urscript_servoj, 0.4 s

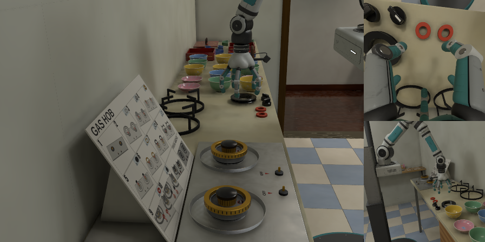R joints 27 39 115 1 26 -68, 475 -210 93, 0 0 -100, 76 65 0, 121, tips 0 -69 147, 65 -21 147, 41 56 147, -40 55 147, -66 -21 147. Torso joints 840. Base. Camera 505 1265 521, 13 -93 -35, -99 -13 -4
servoj([0.4710, 0.6865, 2.0068, 0.0094, 0.4485, -1.1928])
rq_move(59)
set_thumb([0.000, -0.069, 0.147])
set_index([0.065, -0.021, 0.147])
set_middle([0.041, 0.056, 0.147])
set_ring([-0.040, 0.055, 0.147])
set_little([-0.066, -0.021, 0.147])
set_torso([0.840])
set_base([0.000, 0.000, 0.0000])

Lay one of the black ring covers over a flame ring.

servoj([0.6483, 0.7677, 1.8544, 0.0074, 0.5207, -1.3772])
rq_move(58)
set_index([0.066, -0.021, 0.147])
set_ring([-0.041, 0.056, 0.147])
set_base([0.000, 0.000, 0.0004])
